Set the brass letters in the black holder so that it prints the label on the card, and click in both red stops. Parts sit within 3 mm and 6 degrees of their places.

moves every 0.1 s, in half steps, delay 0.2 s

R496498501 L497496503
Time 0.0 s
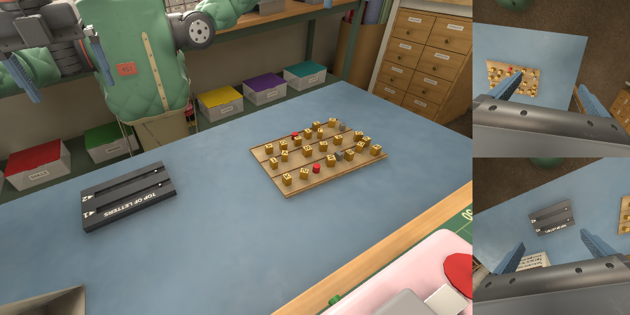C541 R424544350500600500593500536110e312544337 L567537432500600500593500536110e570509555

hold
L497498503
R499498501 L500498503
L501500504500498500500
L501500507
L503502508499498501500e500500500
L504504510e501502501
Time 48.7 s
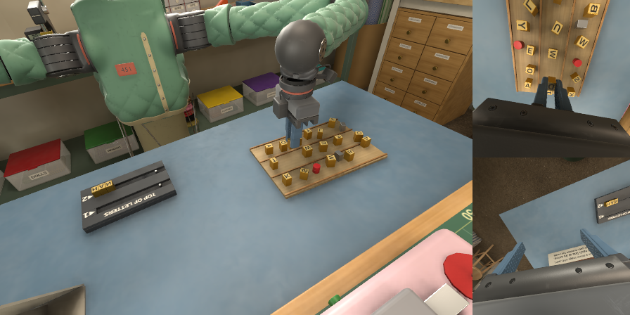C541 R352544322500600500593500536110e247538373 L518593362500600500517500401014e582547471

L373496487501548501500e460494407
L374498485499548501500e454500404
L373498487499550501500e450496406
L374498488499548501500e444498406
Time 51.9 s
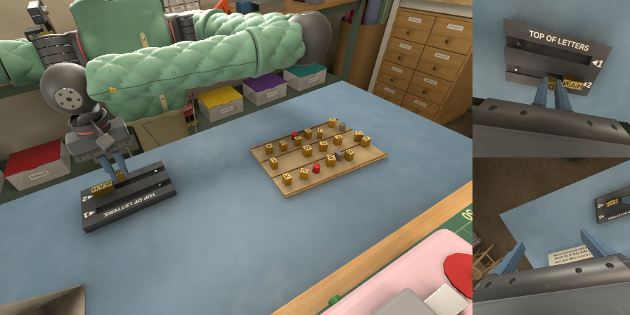C541 R351544322500600500593500536110e247538373 L423599350500600500412500453014e536547406

hold
hold
hold
L501500501
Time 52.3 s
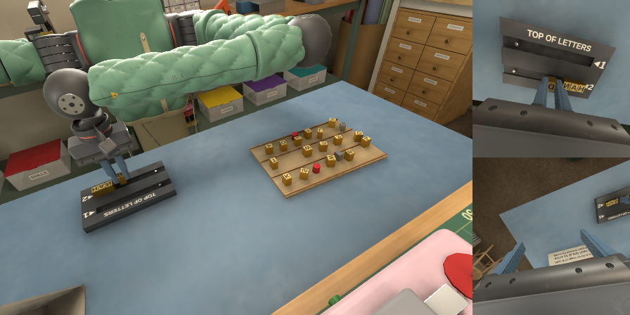C541 R351544322500600500593500536110e247538373 L423600350500600500412500453014e536547406

L501502501
L501504501
L500506503
L499508501
L499506501
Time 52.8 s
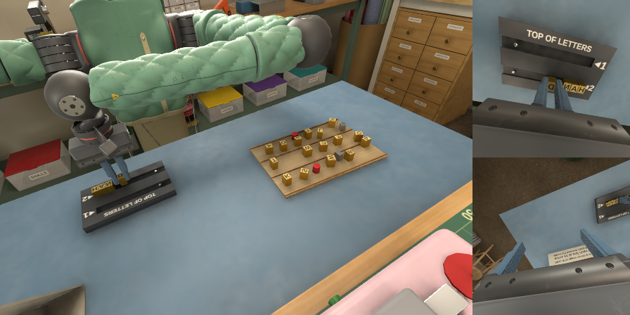C541 R351544322500600500593500536110e247538373 L423601350500600500412500453014e536548406

L500504503
L500500503e491500494
hold
hold
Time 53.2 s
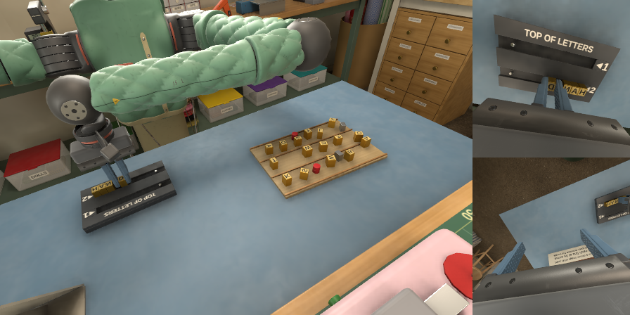C541 R351544322500600500593500536110e247538373 L423603349500600500412500453014e536548405

hold
L500498503500500500514
L500498503500500500506
hold
hold
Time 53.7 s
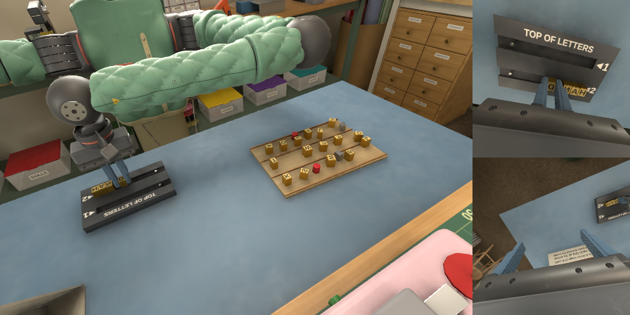C541 R351544322500600500593500536110e247538373 L423603349500600500412500453016e536548405

L501492501
L501484501
L503474503
L506466503
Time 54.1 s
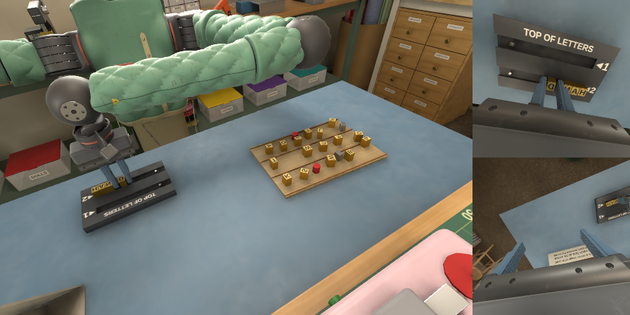C541 R351544322500600500593500536110e247538373 L423603349500600500412500453020e536548405

L521466510500496500506
L547472518500490500500
L575482524500484500500e554498545
L603490529500480500500e571500565
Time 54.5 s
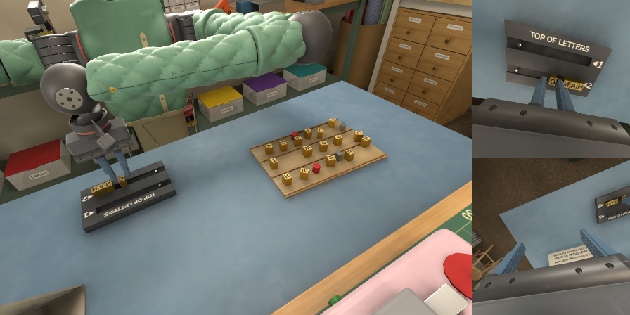C541 R351544322500600500593500536110e247538373 L426596351500600500413500451020e540545409

L616496536500476500500e582510579
L622496539500474500500e581514586
L620496538500476500500e577514590
L622498536500476500500e571514593
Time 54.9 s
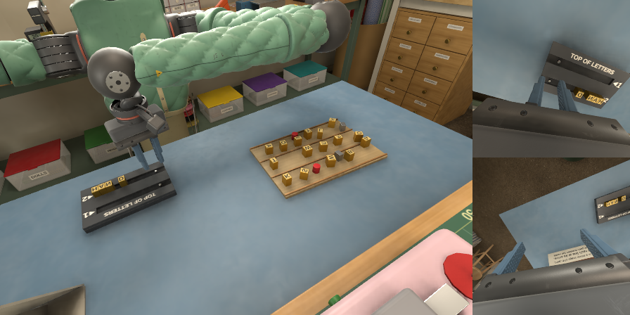C541 R352544322500600500593500536110e247538373 L449595357500600500422500437026e558545428

L625498536501474499500e566512596
L626498537501474499500e559514597
L625498539500474500500e553514600
L622496539500474500500e547512600
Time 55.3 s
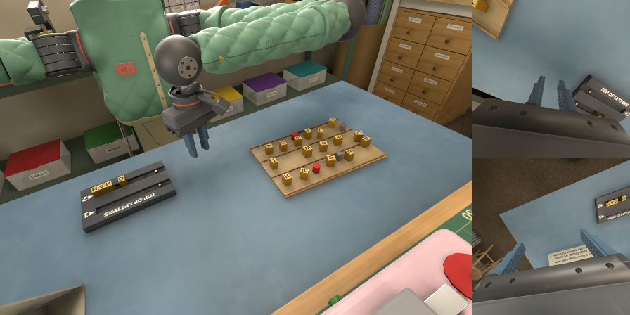C541 R351544322500600500593500536110e247538373 L476595365500600500436500423026e573547451

L625496539501474499500e543512602
L622498536501476499500e533516592
L625498536500474500500e529518593
L626498537500474500500e526516596
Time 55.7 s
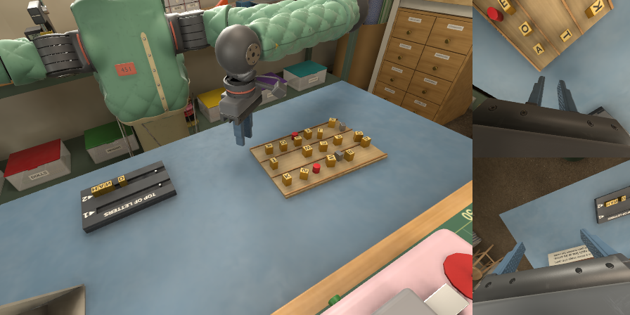C541 R351544322500600500593500536110e247538373 L503595374500600500452500412026e583550475

L625498539499474499500e519514589
L625498539500474497500e515516582
L620500538501476499500e510512575
L622502536500474500500e507514572
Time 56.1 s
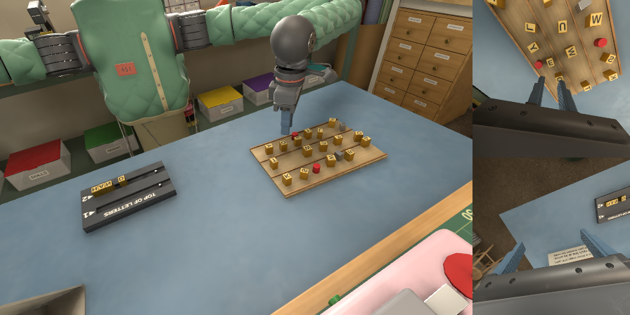C541 R352544322500600500593500536110e247538373 L531595382500600500470500405026e588553497

L618504535500476500500e505516561
L602506531501480499500e502510544
L579508525500482497500e502510535
L551508517499488499500e500506520
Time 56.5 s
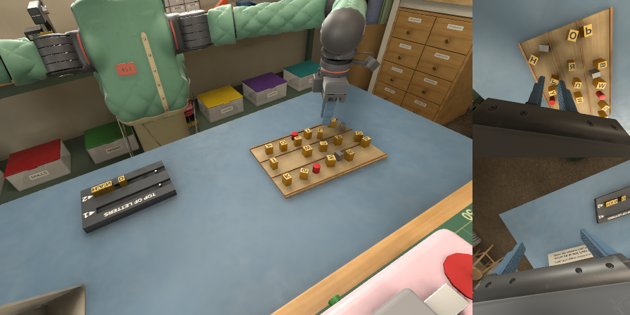C541 R352544322500600500593500536110e247538373 L557596390499600500488500401026e589555513

L527506510500494500500
L513502504
L501498501
L499498501
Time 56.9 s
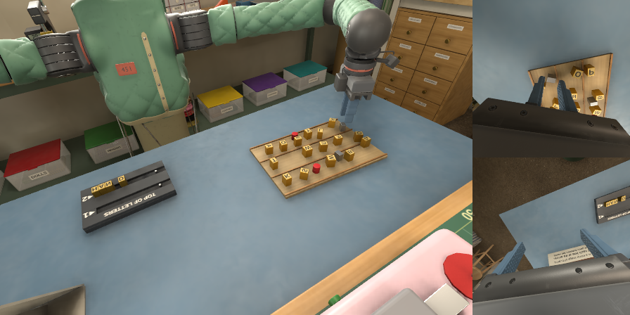C541 R352544322500600500593500536110e247538373 L567598393499600500496500400026e589556517

hold
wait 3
L494496500
hold
hold
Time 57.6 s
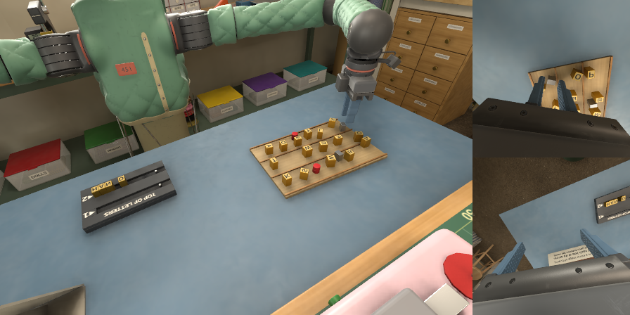C541 R352544322500600500593500536110e247538373 L567598393500600500496500400026e589556517

hold
L499502501
L500506500500498500500
L500512500
L499518501
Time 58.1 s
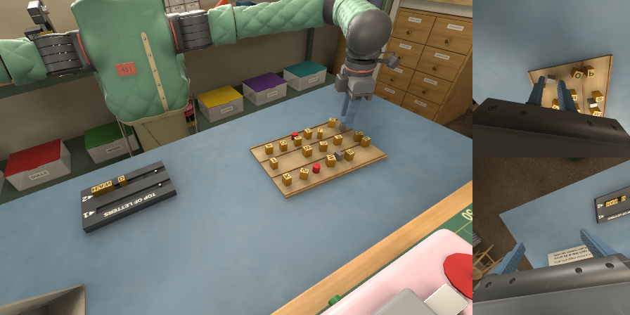C541 R352544322500600500593500536110e247538373 L567599393500600500496500400026e589556517

L499520501
L499516501
L499510501
L499504501500500500484
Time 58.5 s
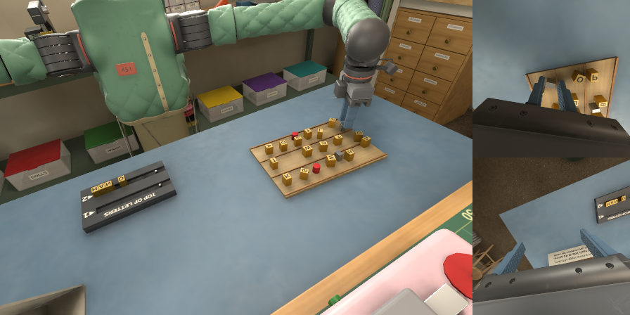C541 R352544322500600500593500536110e247538373 L567603393500600500497500400026e589557517

hold
hold
hold
L499494501
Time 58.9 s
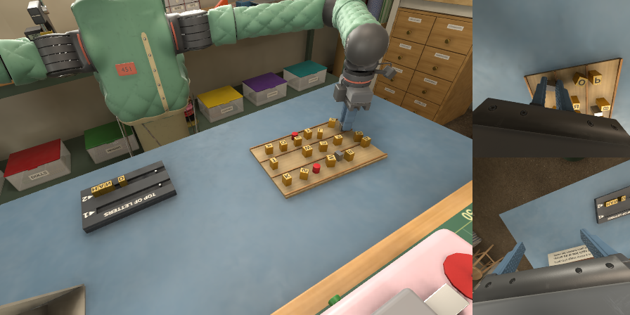C541 R352544322500600500593500536110e247538373 L567605393500600500497500400017e589558517

L499486501499500499493
L499474501
L497460503500500500500
L494450500
L479456496500498500500
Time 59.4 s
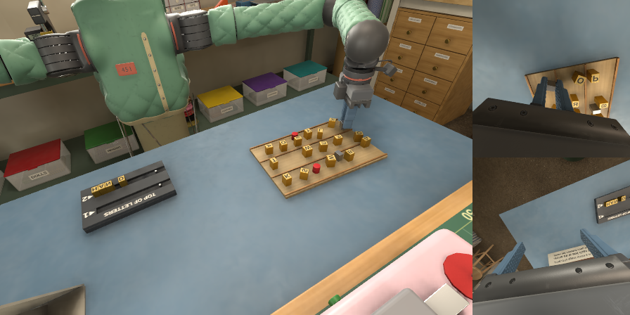C541 R352544322500600500593500536110e247538373 L567601393500600500497500400017e589557517

L458466489500496500500
L426482481500492500500e498486448
L398492472500490500500e497484432
L382496468500488500500e494484418
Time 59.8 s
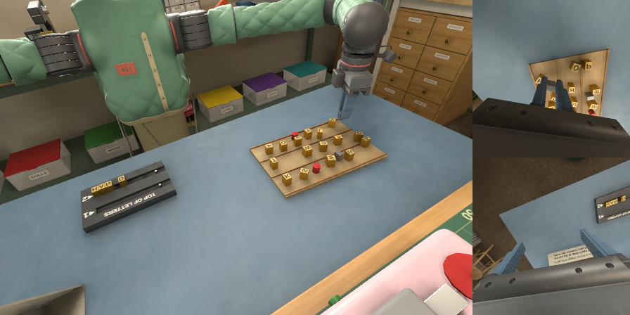C541 R352544323500600500593500536110e247538373 L561593391500600500499500400017e589555512

L378496467500486500500
L374496468500486500500
L377498468500488503500
L380498468500488503500e480484401
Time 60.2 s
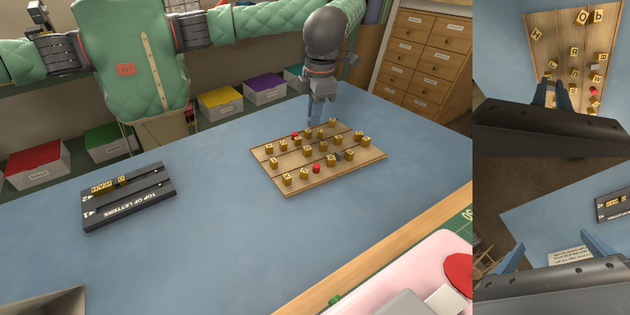C541 R352544322500600500593500536110e247538373 L535593383501600500509500400017e587552494

L378498470500488500500e474480395
L375496467500488500500e468484390
L377496468499488501500e461490388
L380496468499486501500e456490389
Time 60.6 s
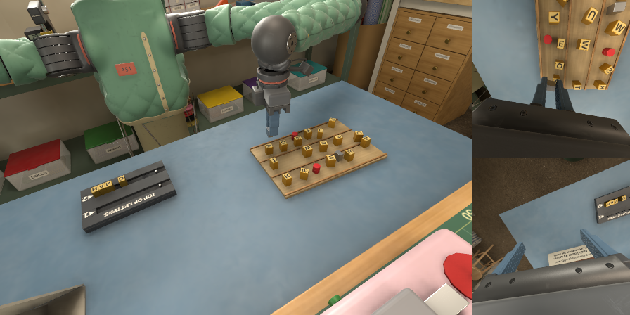C541 R352544322500600500593500536110e247538373 L507593375500600500519500402017e582548472

L381498470499486501500e450484391
L378498470499488501500
L380496468500488500500
L378496467500488500500e432492390
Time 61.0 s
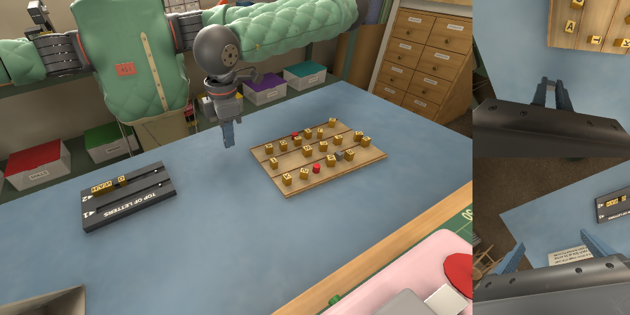C541 R351544322500600500593500536110e247538373 L480593368500600500529500404017e572544449

L377498468499488501500e424490394
L380500468499486501500e417490399
L384502470499486501500e416496406
L392504472499488501500e420502416
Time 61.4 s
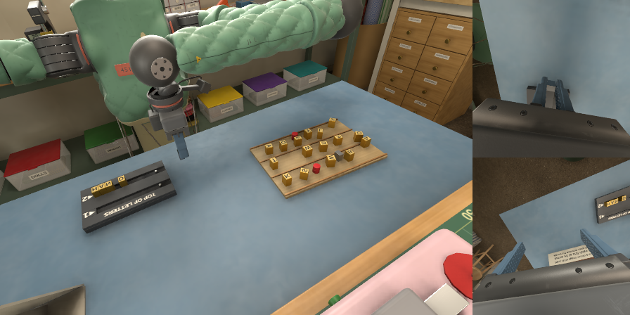C541 R351544322500600500593500536110e247538373 L453593359501600500538500407017e556540426

L408506476499492501500e429506430
L436506485499494501500e449506452
L460506492499496501500e466508469
L482502496
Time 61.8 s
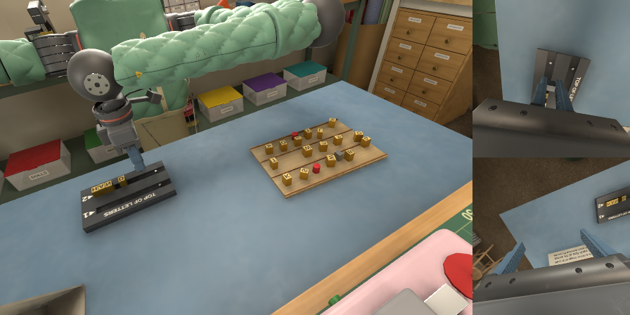C541 R351544322500600500593500536110e247538373 L431595353500600500545500411017e541539411

L494500500500498500500
hold
hold
hold
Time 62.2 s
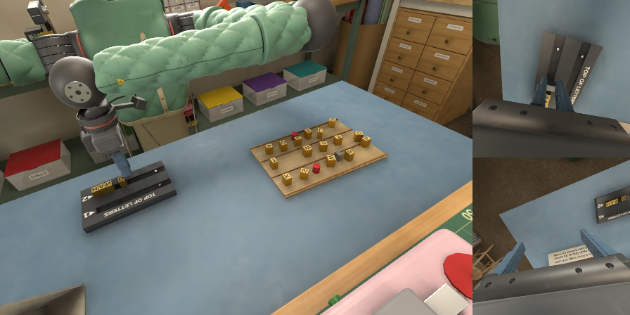C541 R352544322500600500593500536110e247538373 L427596352500600500547500412017e539539409

hold
L503496503
L504496504
hold
hold
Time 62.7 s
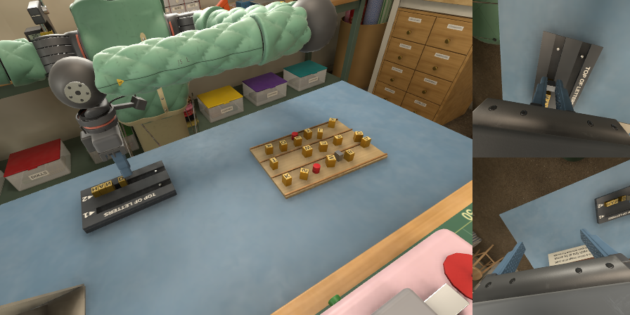C541 R351544322500600500593500536110e247538373 L427596352500600500547500412017e539539410

hold
L503504503
L504510504500502500500
L504514504
L501518504
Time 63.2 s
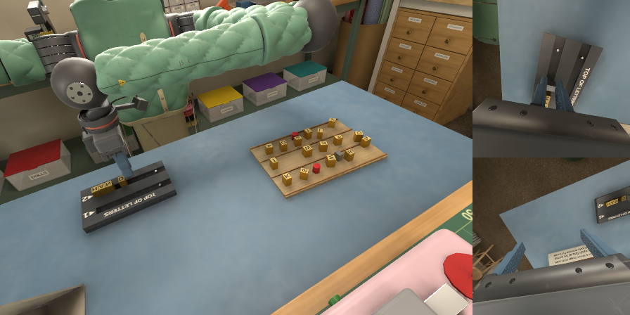C541 R351544322500600500593500536110e247538373 L428598352500600500547500411017e540540410

L501518504
L500514503
L499512501
L497508500
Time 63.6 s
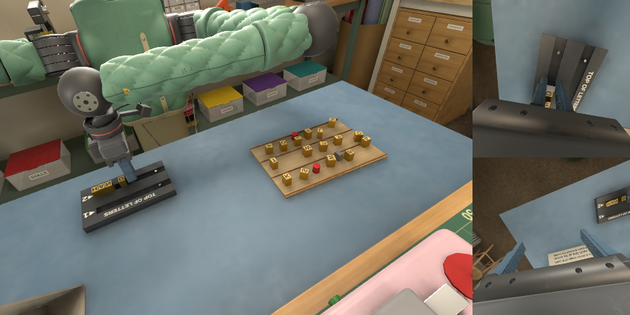C541 R351544322500600500593500536110e247538373 L428602352500600500546500411017e540543410

L494502497
L490498496
L487496496
L487496496
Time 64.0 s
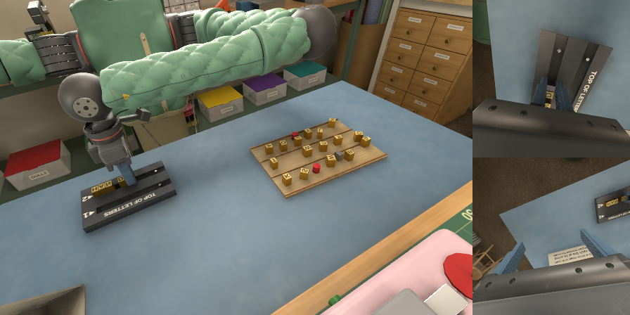C541 R351544322500600500593500536110e247538373 L426603351500600500546500411017e539544408

L491498497
hold
L500498503
hold
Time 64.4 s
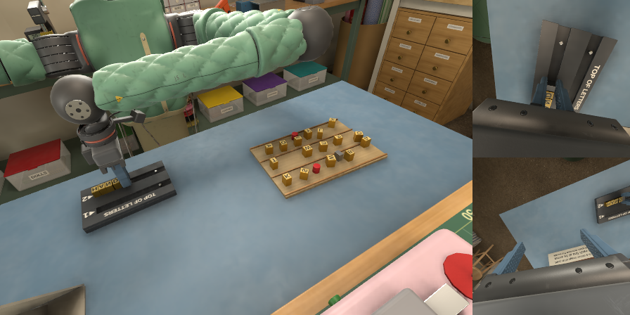C541 R351544322500600500593500536110e247538373 L424603350500600500546500411017e537544407

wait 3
L501498501500500500514
L501498501500500500509
hold
hold
L500496503
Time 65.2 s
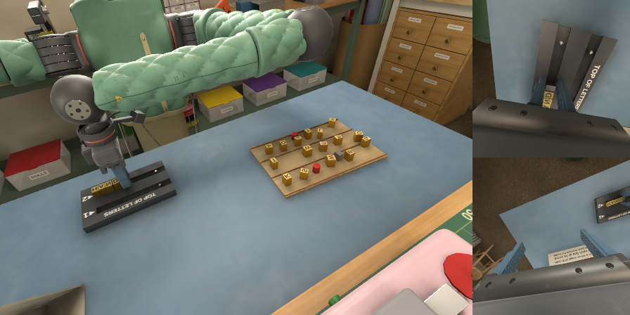C541 R351544322500600500593500536110e247538373 L424603350500600500546500411028e537544407

L500488503
L501480504
L504470504e497488500
L511464503e501484504
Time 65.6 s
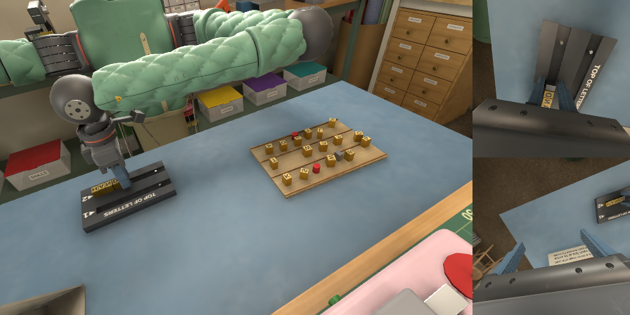C541 R351544322500600500593500536110e247538373 L424602350500600500546500411026e537543407

L531468505e520492517
L557476511500502500500e536500530
L588484516500504500500e558508549
L608494519500506500500e568514562
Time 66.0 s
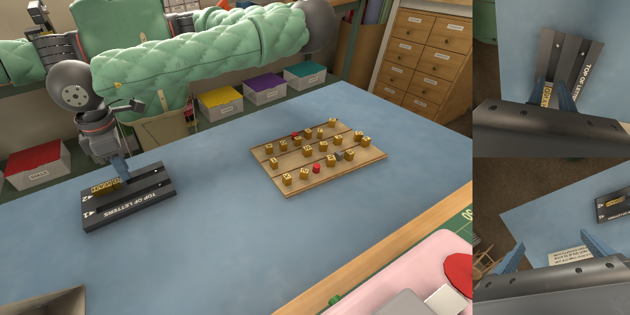C541 R351544322500600500593500536110e247538373 L429596351500600500546500411026e542539412

L616498519e571516570
L619498519500504500500e571518576
L615498521500506500500e565518576
L617496521500506500500e563520579
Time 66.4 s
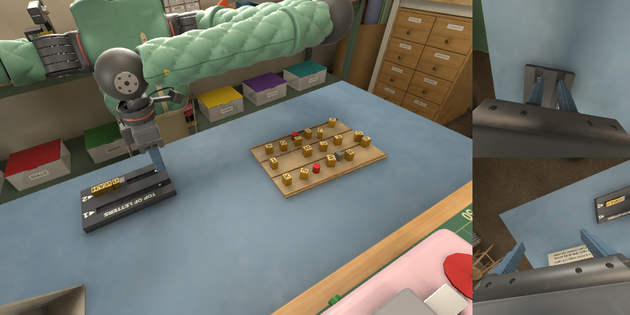C541 R352544322500600500593500536110e247538373 L453595355500600500543500410026e558542429

L617496521500504500500e556520577
L620498521500504500500e551514582
L620498521500506500500
L620498521
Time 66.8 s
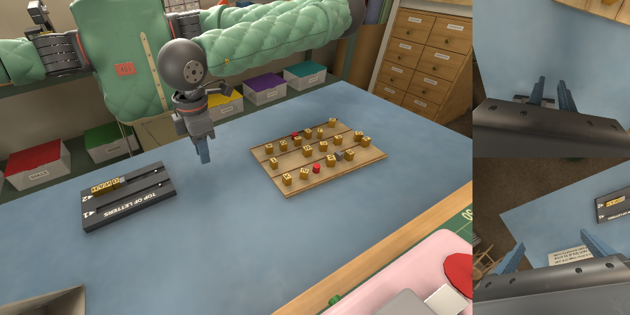C541 R351544322500600500593500536110e247538373 L478595359499600500539500408026e572545449

L617498521500504497500
L616498519500506497500e529512568
L619500519500506500500e527510572
L615502521500504500500e522512564
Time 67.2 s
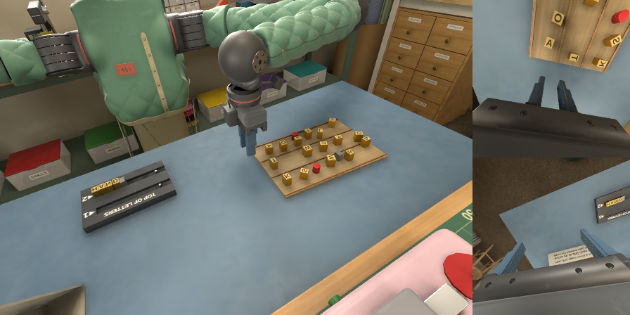C541 R352544322500600500593500536110e247538373 L505595364500600500536500407026e581548468

L606506518500504500500
L589508515
L564508512500502497500
L541508507500502497500
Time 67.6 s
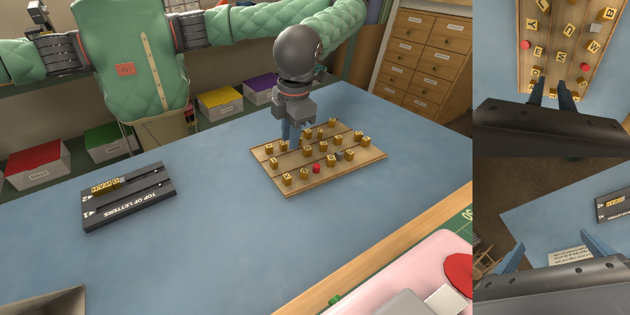C541 R352544322500600500593500536110e247538373 L529596368499600500532500405026e585551482

L518504504
L506500503
L500498503
hold
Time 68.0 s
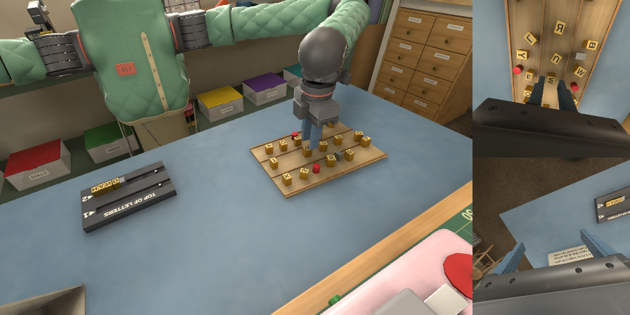C541 R352544322500600500593500536110e247538373 L537598369500600500531500405026e586552485

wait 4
L497498500
hold
hold
hold
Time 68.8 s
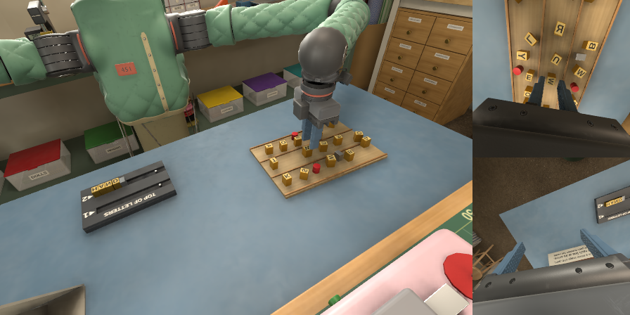C541 R352544322500600500593500536110e247538373 L536598369500600500531500405026e586552485

L500500503
L500506503
L500514503
L500518503
L499520501
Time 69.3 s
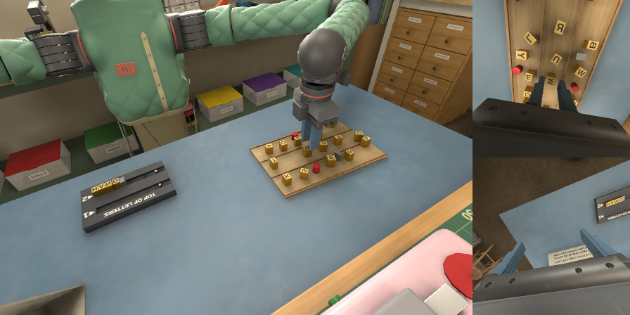C541 R352544322500600500593500536110e247538373 L536600369500600500531500405026e586553485

L499518501e499506490
L500512503e499498493
L501504501500500500484e497500489
hold
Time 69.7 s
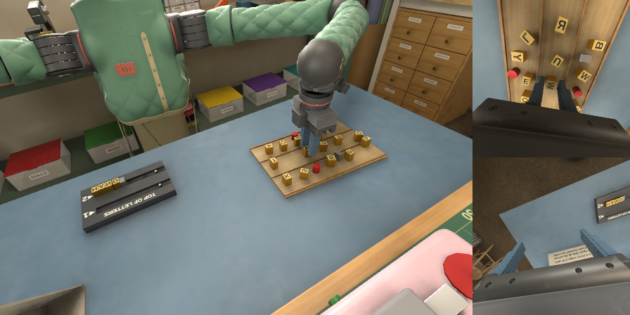C541 R352544322500600500593500536110e247538373 L536604369500600500531500405026e586554485

hold
hold
L500496503
L500486503499500501493
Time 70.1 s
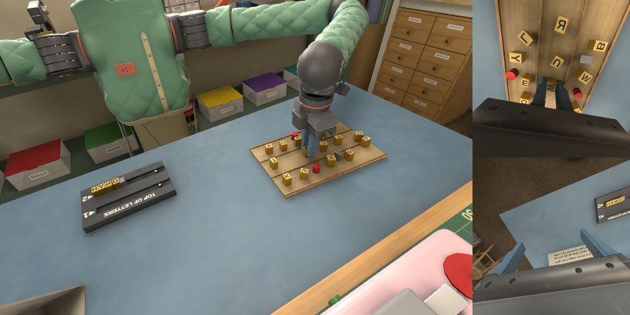C541 R352544322500600500593500536110e247538373 L537605369500600500531500405017e586554485

L499472501
L499460501500500500500
L496452501
L480458500
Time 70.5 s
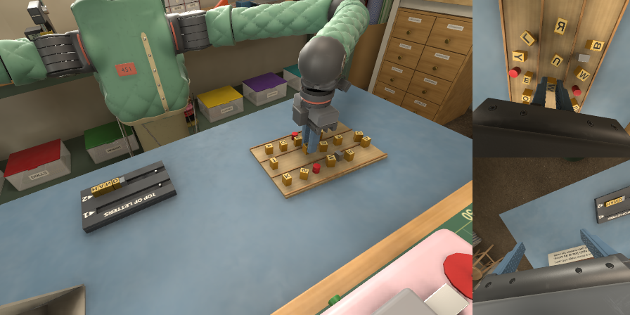C541 R352544322500600500593500536110e247538373 L536600369500600500531500405017e586552485

L460468497500498500500
L429482492500496500500e486484449
L404492486500496500500
L390496484500496500500
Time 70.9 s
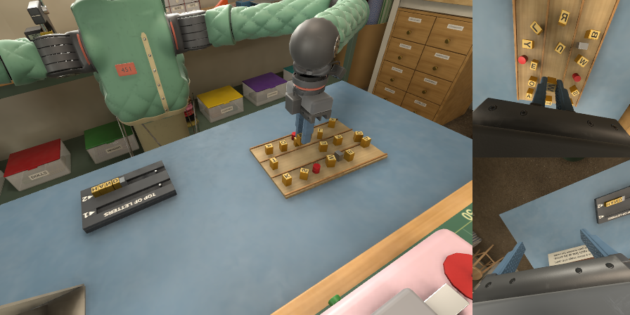C541 R352544322500600500593500536110e247538373 L527593368500600500533500406017e584549480

L383498485500496500500e471494415
L380496485500494500500e467486414
L380496485e463486413
L380496485499496501500e456494405
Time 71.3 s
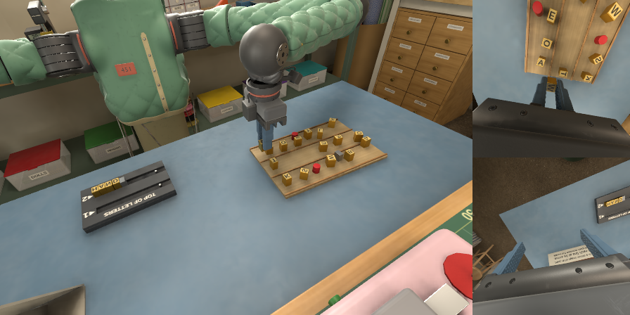C541 R352544322500600500593500536110e247538373 L502593363501600500536500407017e579546463

L383498485500494503500e453494408
L384498486500494503500e447494408
L384498486500494500500e440490407
L381496487
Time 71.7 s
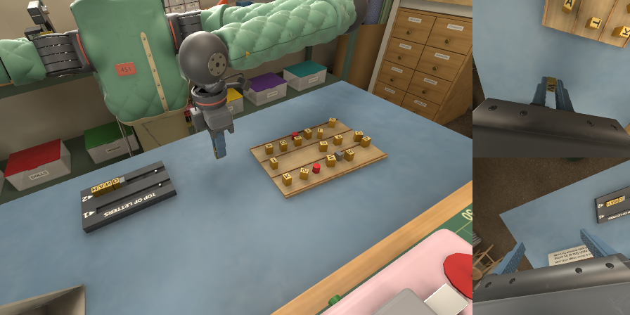C541 R351544322500600500593500536110e247538373 L475593359500600500540500408017e569543444

L381496487499496501500
L383500485499494501500e425494411
L388502485499494501500
L395504486499496501500
